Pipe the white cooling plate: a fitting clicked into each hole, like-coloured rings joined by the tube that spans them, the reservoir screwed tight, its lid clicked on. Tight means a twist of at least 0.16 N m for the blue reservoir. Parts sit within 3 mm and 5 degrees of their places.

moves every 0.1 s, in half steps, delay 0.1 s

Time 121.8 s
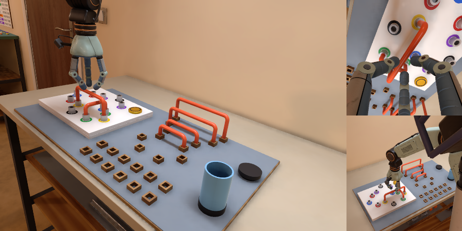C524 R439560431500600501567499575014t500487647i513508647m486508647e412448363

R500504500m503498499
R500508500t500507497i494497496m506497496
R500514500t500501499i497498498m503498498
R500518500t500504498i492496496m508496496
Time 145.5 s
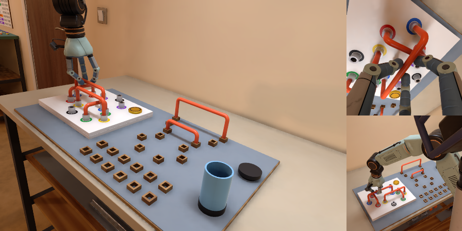C524 R426563457509599508566488574028t500489647i522516647m478516647e408456378

R520476488483500517500t500485499i507501499m494501499
R514486491488500513500t500489500i502498500m499498500
Ri497496500m504496500
Ri494496500m505496500
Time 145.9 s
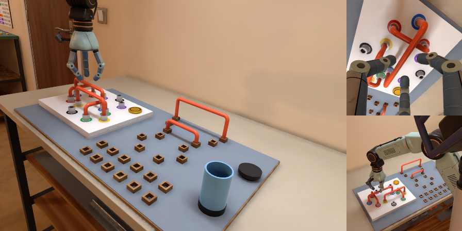C524 R429560455500600500567500575042t500475647i527516647m474516647e410458379

Ri495497500
R501500499t500506500i496497500m505496500
R510500493t500512500i490494500m511493500
R517498486t500512500i490494500
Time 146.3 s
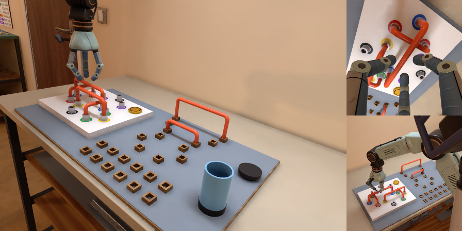C524 R430560454500600500567500575023t500482647i518511647m483510647e411458379

R512500487t500506500i489494500m510494500
Rt500505500i495497500
R501504501t500501499i499499499m502499499
R500506503t500506498i495497497m506497497
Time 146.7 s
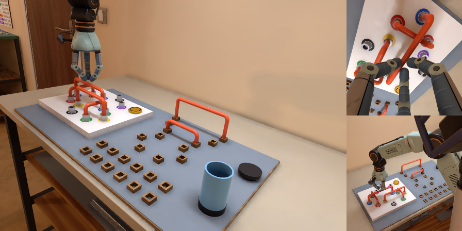C524 R431560453500600500567500575009t500488647i511507647m490506647e411457378

R500512500t500501499i499499499m502499499
R500518500t500504499i494497498m506497498
R500522500t500506497i491495495m509495495
R499526499t500509495i488493493m512493493
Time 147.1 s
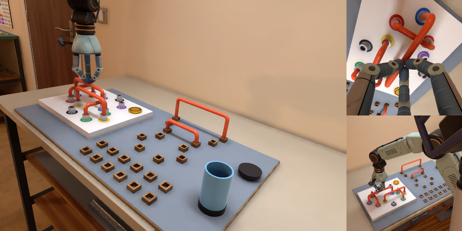C524 R432562453501600501567499575000t500491645i507504645m493503644e412458379

R496528499t500505497i493496496m508496496
R494528500t500499500i500500501m501501501
R494528497t500501500i498499500m504499500
R494528497
Rt500504499i497498499m505498499
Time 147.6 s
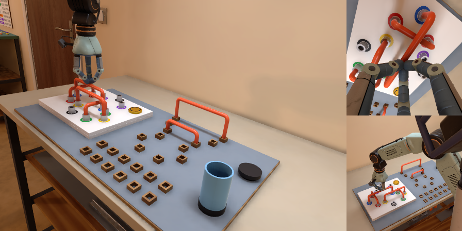C524 R432563453501600501567498575000t500491645i506504643m494502643e412458379

Rt500504498i496497498m506498498
R494526497t500504498i495497498
R494512497t500500499i500499500m502500500
R500496494t500491501i508504503m493505503
R527482481t500485502i514507503m486508503
R557470466t500486502i513507503m486508503
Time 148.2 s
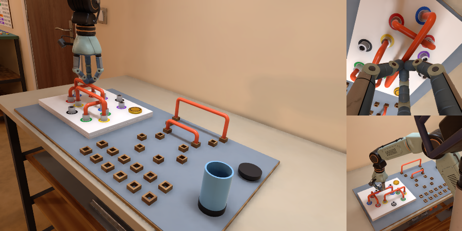C524 R432562452501600500566500575006t500487645i509505645m491505644e412457377

R578474456
R587486453
R590494453
R588498452
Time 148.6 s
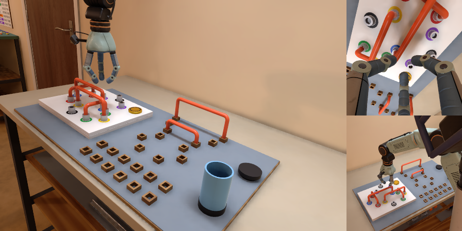C524 R450557443500600501567500575031t500476647i520511647m480511647e419455371

R590504450
R590506450
R590508453
R590508453
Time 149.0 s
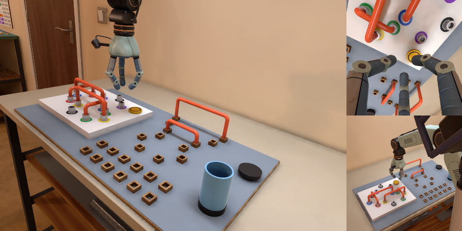C524 R470558432500600501567500575031t500476647i520512647m479512647e426456368

R588512452
R587514450499500499500
R588516452
R588518452
